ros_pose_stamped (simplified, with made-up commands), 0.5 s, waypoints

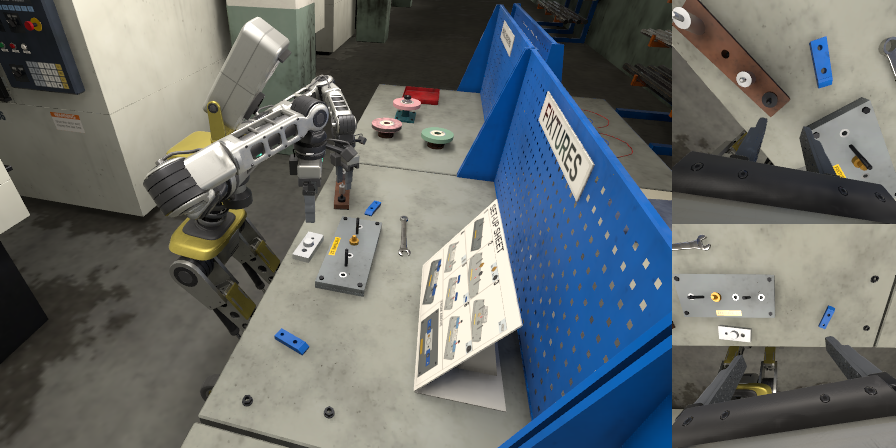R 343 -208 310, 0 0 -100, 24 -97 0, 110. L 322 230 117, 0 -1 -100, 71 -71 1, 47. Base. Camera 574 -933 797, -19 79 -59, 97 24 2
right_pose: {position: {x: 0.3434, y: -0.2085, z: 0.3098}, orientation: {x: -0.993, y: -0.119, z: -0.002, w: 0.002}}
right_gripper: {position: 0.1100}
left_pose: {position: {x: 0.3216, y: 0.2296, z: 0.1169}, orientation: {x: 0.923, y: 0.384, z: 0.000, w: 0.004}}
left_gripper: {position: 0.0466}
base: {forward: 0.0000, left: 0.0000, turn_left: 0.000}

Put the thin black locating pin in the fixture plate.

right_pose: {position: {x: 0.3435, y: -0.2085, z: 0.3097}, orientation: {x: -0.993, y: -0.118, z: -0.001, w: 0.002}}
left_pose: {position: {x: 0.3092, y: 0.2589, z: 0.0757}, orientation: {x: 0.923, y: 0.384, z: 0.000, w: 0.000}}
